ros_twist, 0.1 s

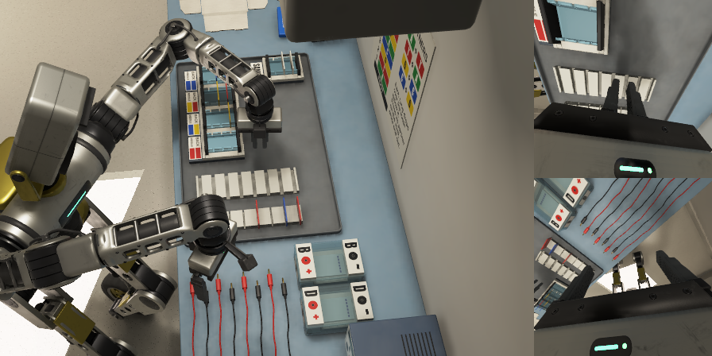R 489 -45 332, 0 0 -100, 0 -100 0, 110. L 364 423 119, -1 1 -100, 90 43 0, 14. Base. Camera 834 -560 1559, -23 51 -83, 91 42 0

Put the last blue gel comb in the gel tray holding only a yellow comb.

right_twist: {linear: {x: 0.000, y: 0.000, z: 0.000}, angular: {x: 0.00, y: 0.00, z: 0.00}}
right_gripper: {position: 0.110}
left_twist: {linear: {x: 0.186, y: -0.167, z: -0.001}, angular: {x: 0.02, y: 0.03, z: 0.12}}
left_gripper: {position: 0.014}
cmd_vel: {linear: {x: 0.000, y: 0.000}, angular: {z: 0.00}}
